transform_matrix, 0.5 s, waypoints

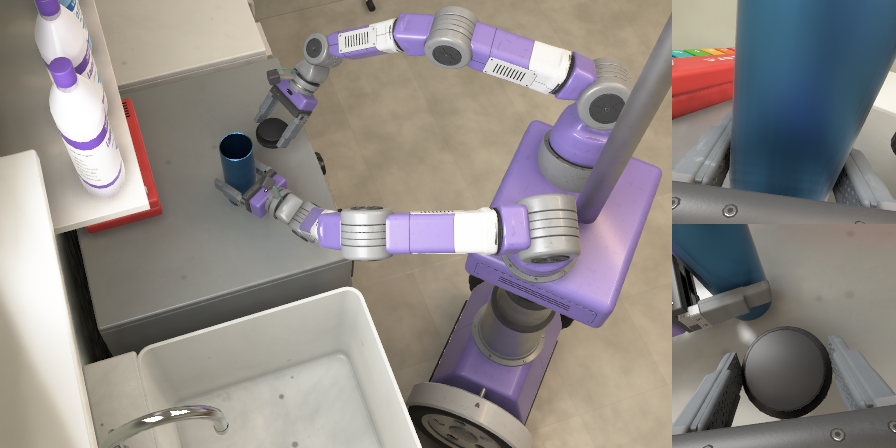R 670 53 942, 29 60 -75, 90 -43 0, 76. L 701 181 918, 97 -22 -11, -22 -98 0, 76. Camera 58 1038 2525, 21 -45 -87, -90 -44 2
right matrix: 0.323 0.902 0.287 0.670 0.675 -0.432 0.598 0.053 0.663 0.000 -0.749 0.942; gripper: 0.076
left matrix: 0.104 -0.220 0.970 0.701 -0.025 -0.975 -0.219 0.181 0.994 -0.001 -0.106 0.918; gripper: 0.076

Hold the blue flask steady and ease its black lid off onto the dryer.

right matrix: 0.323 0.901 0.290 0.670 0.674 -0.434 0.598 0.053 0.664 0.002 -0.748 0.876; gripper: 0.067
left matrix: 0.104 -0.221 0.970 0.701 -0.025 -0.975 -0.220 0.181 0.994 -0.002 -0.107 0.918; gripper: 0.066
